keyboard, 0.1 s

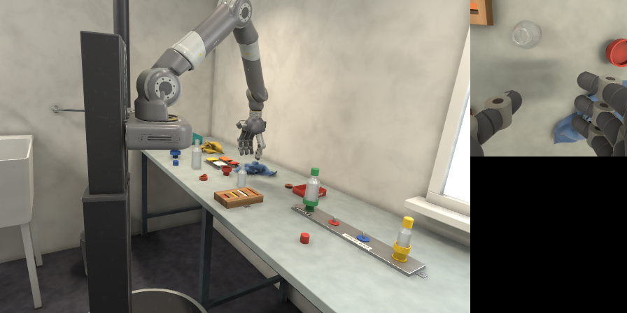R 106 329 1370, 0 100 3, -54 -2 84, 64, tips 0 -45 176, 30 42 178, 0 42 178, -30 42 178. Base. Camera 482, 2 25 97, 100 -7 0

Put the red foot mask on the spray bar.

> a19 f3 w16 q1
